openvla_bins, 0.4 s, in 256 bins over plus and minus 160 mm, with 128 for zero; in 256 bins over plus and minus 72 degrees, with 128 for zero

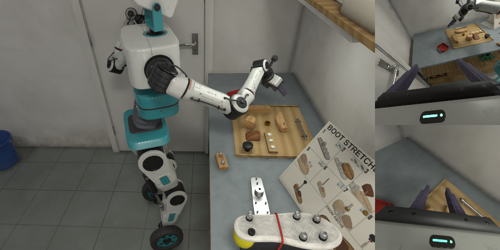R 493 -180 1395, 61 35 71, 52 50 -69, 52. L -95 -477 1501, 82 52 25, -15 61 -77, 128. Base. Camera 843, -4 -80 -60

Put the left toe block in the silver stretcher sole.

125 141 118 124 116 122 111 128 128 128 128 128 128 255 128 128 128
